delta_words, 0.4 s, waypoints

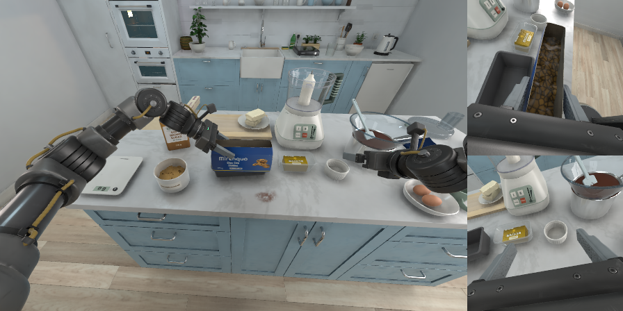R 414 370 417, 4 57 82, 100 0 -5, 105. L -10 390 478, 80 60 -1, -1 -1 -100, 53. Camera 579, 0 66 75, 100 0 0

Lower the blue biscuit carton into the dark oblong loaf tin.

R away 1 L left 1 down 9 away 80 ccw 5 close 10
